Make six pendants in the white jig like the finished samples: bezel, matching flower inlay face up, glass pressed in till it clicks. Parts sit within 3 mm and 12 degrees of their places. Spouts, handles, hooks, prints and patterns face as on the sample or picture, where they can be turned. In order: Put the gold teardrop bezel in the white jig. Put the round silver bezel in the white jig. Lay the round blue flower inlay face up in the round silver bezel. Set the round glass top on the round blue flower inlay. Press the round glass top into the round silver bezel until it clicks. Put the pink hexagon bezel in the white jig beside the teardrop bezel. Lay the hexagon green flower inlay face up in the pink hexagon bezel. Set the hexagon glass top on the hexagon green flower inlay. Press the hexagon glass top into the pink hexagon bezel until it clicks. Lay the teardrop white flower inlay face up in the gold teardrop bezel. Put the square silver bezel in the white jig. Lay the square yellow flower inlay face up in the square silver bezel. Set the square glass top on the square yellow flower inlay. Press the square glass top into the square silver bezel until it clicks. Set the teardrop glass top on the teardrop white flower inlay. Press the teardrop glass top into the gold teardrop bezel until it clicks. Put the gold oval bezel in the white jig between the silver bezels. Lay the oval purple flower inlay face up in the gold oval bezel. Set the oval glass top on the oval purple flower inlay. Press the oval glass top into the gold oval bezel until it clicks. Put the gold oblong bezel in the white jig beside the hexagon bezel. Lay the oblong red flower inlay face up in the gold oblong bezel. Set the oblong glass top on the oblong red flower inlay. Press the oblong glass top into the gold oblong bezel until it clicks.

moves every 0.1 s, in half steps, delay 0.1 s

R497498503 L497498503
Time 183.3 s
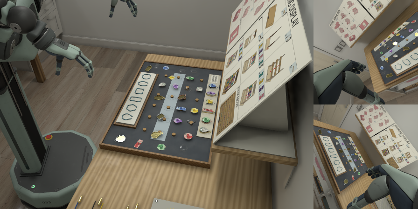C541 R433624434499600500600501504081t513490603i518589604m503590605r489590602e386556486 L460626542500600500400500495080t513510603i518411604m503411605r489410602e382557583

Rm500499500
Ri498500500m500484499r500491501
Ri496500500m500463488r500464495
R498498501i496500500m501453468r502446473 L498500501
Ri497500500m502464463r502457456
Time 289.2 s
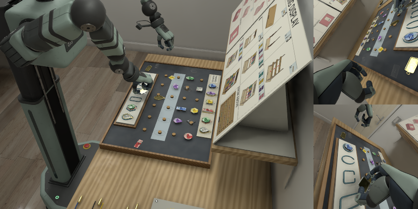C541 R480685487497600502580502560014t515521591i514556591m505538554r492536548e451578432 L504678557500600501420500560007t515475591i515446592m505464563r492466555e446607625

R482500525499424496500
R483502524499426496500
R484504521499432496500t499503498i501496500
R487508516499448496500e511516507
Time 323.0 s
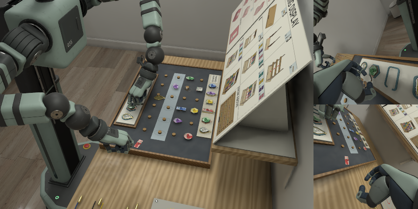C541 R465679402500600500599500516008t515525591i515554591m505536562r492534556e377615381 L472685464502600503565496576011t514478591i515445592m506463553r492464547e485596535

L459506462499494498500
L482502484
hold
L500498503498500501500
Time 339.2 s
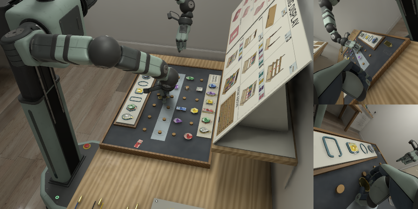C541 R500695486500600500489500599012t514522590i515556591m505537560r492534553e459604429 L521678556500600500523500597000t518463568i515460604m505463563r492466556e473590599

Rt501503499m500500497r500500498
Rr500500498
Rm500500497r500500498
Rt500503499r500500498
R497498500
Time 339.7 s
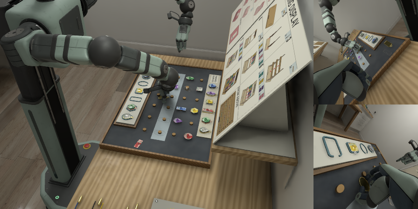C541 R500695486500600500489500599011t514522590i515556591m506537556r492534551e459604429 L521678556500600500523500597000t518463568i515460604m505463563r492466556e473590599

R497496500i500495499m500501498r500501498
R499494498
R497490497
R497480497
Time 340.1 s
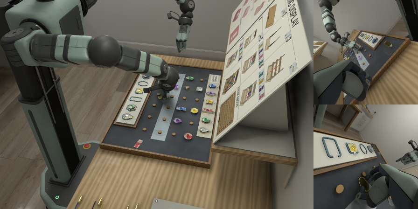C541 R500694486500600500489500599012t514522590i514555592m506538554r492535549e459603429 L521678556500600500523500597000t518463568i515460604m505463563r492466556e473590599

R496468501r500501499
R488462510500504500500
R474462521500512500500
R452470542500522500500
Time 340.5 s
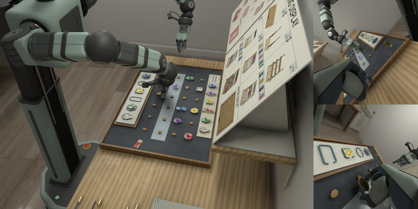C541 R498687488500600500493500600012t514522591i514555592m506538554r492536548e457598427 L521678556500600500523500597000t518463568i515460604m505463563r492466556e473590599

R432482563500532500500
R423494573500536500500e499496498
R424502572500536500500e506508511
R443508554500526500500
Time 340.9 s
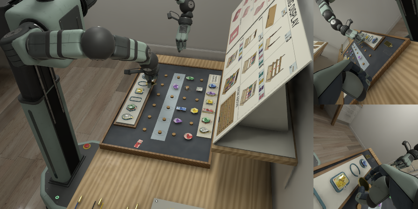C541 R484685502500600500517500599012t514522591i514555592m506538554r492536548e456596427 L521677556500600500523500597000t518463568i515460604m505463563r492466556e473590599

R462510533500518500500
R481508515
hold
R497502497
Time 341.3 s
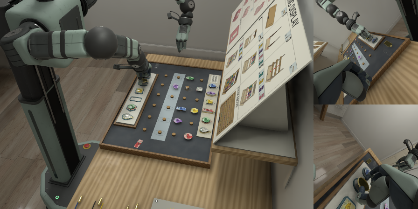C541 R479687507500600500525500597011t514522591i514555592m506538554r492536548e458597429 L521678556500600500523500597000t518463568i515460604m505463563r492466556e473590599

hold
hold
hold
R499506498503500500500
R500514497503498500500
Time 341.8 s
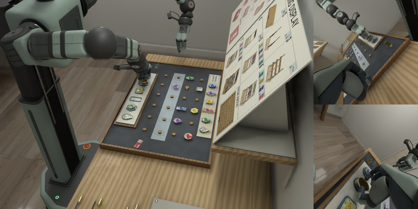C541 R479688507500600500524500597011t514522591i514555592m506538554r492536548e458598429 L521678556500600500523500597000t518463568i515460604m505463563r492466556e473590599

R500516497
R499510498t500502499i501497498
Rt500501500i500499500
Rt500499500i500501500
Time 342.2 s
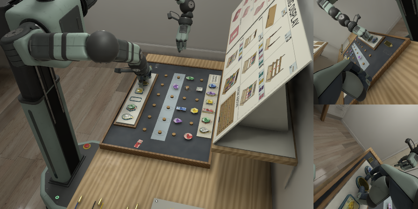C541 R480690507500600501524499597012t514522591i515555591m506538554r492536548e458600429 L521678556500600500523500597000t518463568i515460604m505463563r492466556e473590599

hold
Rt500498500i500502500
Rt500497500i500504500m500499504r500499503
Rt500498500m500499506r500499505
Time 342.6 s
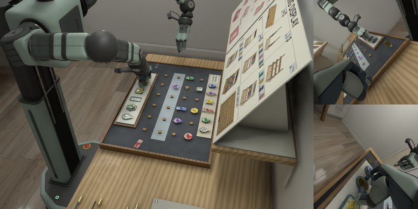C541 R479690507500600501524499597014t514520591i514557592m506537555r492535549e458600429 L521678556500600500523500597000t518463568i515460604m505463563r492466556e473590599

Rm500499506
Rm500500504r500499504
Rm500500503r500499503
hold
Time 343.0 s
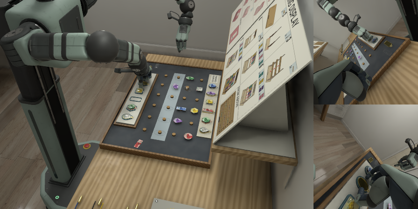C541 R480690507500600501524499597016t514519591i514560592m506536562r492534555e458600429 L521678556500600500523500597000t518463568i515460604m505463563r492466556e473590599

hold
R497490500
R499480498501502502500
R506474498501508502500
R519476498500518500500
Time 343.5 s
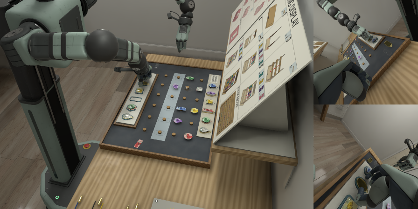C541 R480688507499600501525499597016t514519591i514560592m506536562r492534555e457598428 L521678556500600500523500597000t518463568i515460604m505463563r492466556e473590599

R539482497499536498500
R559490493499554498500
R569494493500564500500e507508515
R572496493500566500500e510512522
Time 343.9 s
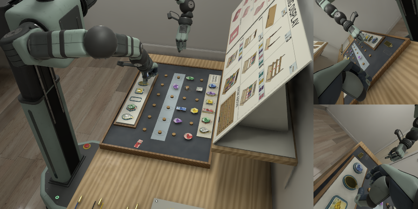C541 R490685506500600501552500586016t514519591i514560592m506536562r492534555e458597430 L521678556501600500523500597000t518463568i515460604m505463563r492466556e473591599

R573498492500568500500
R572500493500568500500
R570502495500566500500
R566502496499560498500
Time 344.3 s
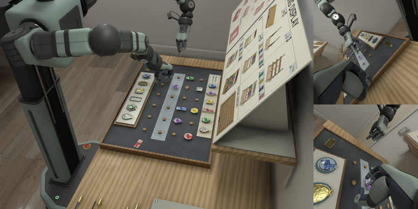C541 R505685504499600501586500552016t514519591i514560592m506536562r492534555e461599439 L521678556500600500523500597000t518463568i515460604m505463563r492466556e473590599

R550502495499546498500
R530502496500530500500
R512500496500514500500
hold
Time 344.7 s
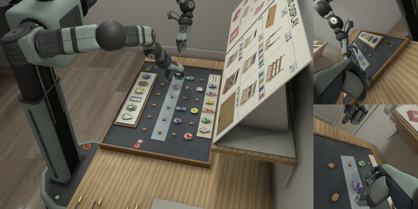C541 R515686504499600500597501524016t514519591i514560592m506536562r492534555e462600446 L521678556500600500523500597000t518463568i515460604m505463563r492466556e473590599

hold
R497498500
R497500500
R497514500499502498500
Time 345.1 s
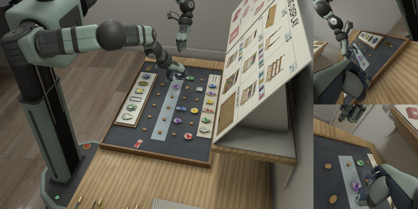C541 R515686504500600500597500524016t514519591i514560592m506536562r492534555e462600446 L521678556501600500523500597000t518463568i515460604m505463563r492466556e473590599

R496528498
R496532498
R497526497
R497518497
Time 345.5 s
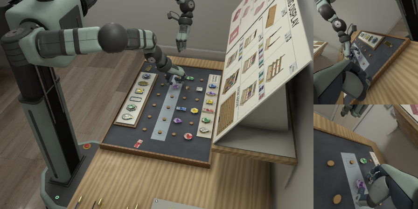C541 R515692503500600499597500523016t514519591i514560592m506536562r492534555e463604448 L521678556500600500523500597000t518463568i515460604m505463563r492466556e473590599

R496510498
hold
R497500500
Rt500502500i500498500
Rt500505500i500495500
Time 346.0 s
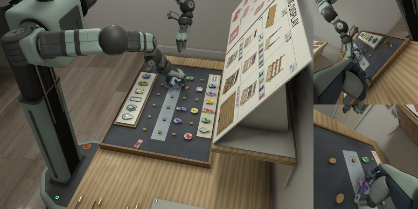C541 R515693504500600499597500523016t514520591i514559592m506536562r492534555e463605448 L521678556500600500523500597000t518463568i515460604m505463563r492466556e473590599

Ri500495500
hold
Rt500500499i500498499
Rt500501499i501497499m500500498r500500498
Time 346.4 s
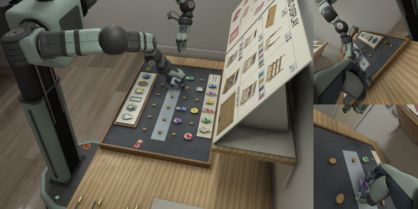C541 R515693503500600499597500523009t514524590i515555592m506536562r492534555e463605448 L521678556500600500523500597000t518463568i515460604m505463563r492466556e473590599

Rt500499500i500499500m499500500r500500501
Rr500500501
Rt500502499i500497499m500500499r500501500
Rt500501500i500501500m500500501r500501500
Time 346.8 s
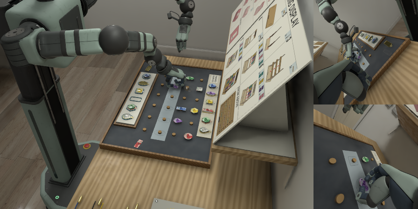C541 R515693503500600499597500523008t514524590i515553591m505536562r492534555e463605448 L521678556500600500523500597000t518463568i515460604m505463563r492466556e473590599

Rt500500501i500500501
Rt500502500i500498500m500500501
Rt501503499i501496499m500500498r500500498
Rt501504498i501496498m500500497
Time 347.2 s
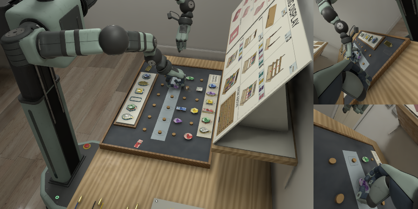C541 R515693503500600499597500523008t514524591i515553592m505536562r492534555e463605448 L521678556500600500523500597000t518463568i515460604m505463563r492466556e473590599

Ri501496498r500500498
Rt500504499m500500497r500500498
Rr500500498
Rm500500497r500500498
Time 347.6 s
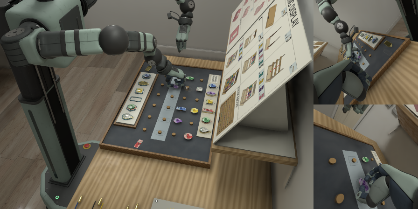C541 R515693503500600499597500523008t515524591i515553592m505536558r492534552e463605448 L521678556500600500523500597000t518463568i515460604m505463563r492466556e473590599

R496496498
R496492498m500500498r500500498
R499480498e499496496
R496472498
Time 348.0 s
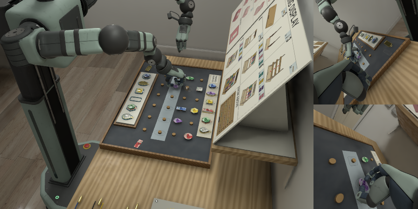C541 R515692503500600499597500523008t515524591i515553592m505536556r492534550e463604447 L521678556500600500523500597000t518463568i515460604m505463563r492466556e473590599

R487466500500492500500
R474468500499480498500
R456474502500460500500
R437484502500442500500
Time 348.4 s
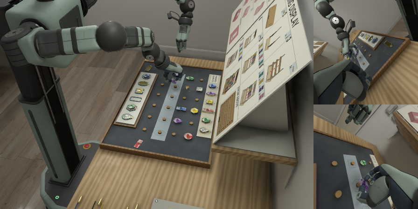C541 R510686504500600499593500537008t515524591i515553592m505536555r492534549e461599442 L521678556500600500523500597000t518463568i515460604m505463563r492466556e473590599

R426492504500432500500e486488444
R421498504500428500500t500504498m500501499r500501499e487496449
R423500506500426500500e487496459
R423500506500426500500e490496472
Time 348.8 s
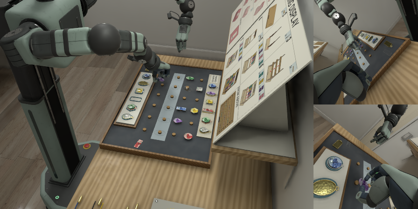C541 R495685505501600499563500578008t515524591i515553592m505537555r492535549e459596432 L521678556500600500523500597000t518463568i515460604m505463563r492466556e473590599

R425502506498428501500e493498482
R430506505498434501500
R446510503500450500500
R464514501501468502500
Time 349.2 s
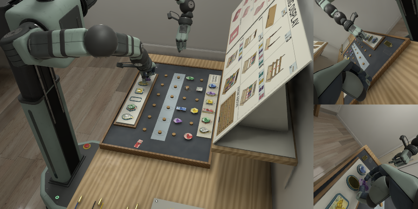C541 R481686507501600499522501597008t515524591i515553592m505537555r492535549e458596430 L521678556500600500523500597000t518463568i515460604m505463563r492466556e473590599

R482512499501484502500
R494508499
hold
hold
